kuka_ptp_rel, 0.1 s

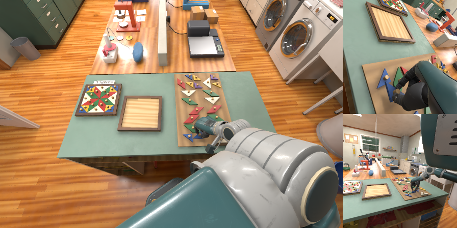R joints -47 13 29 136 42 -61 -22, 244 -283 68, -1 0 -100, 99 17 -1, 0, tips 14 36 125, 16 59 126, 6 44 69, -10 41 61, -21 40 55. Torso joints 850. Base. Head -32 60. Camera 105 -39 694, 42 -26 -87, -52 -85 0

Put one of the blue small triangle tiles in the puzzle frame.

PTP_REL {A1 3.58, A2 -0.14, A3 -3.00, A4 -0.35, A5 -2.87, A6 -2.11, A7 1.07}
GRIP(0.0)
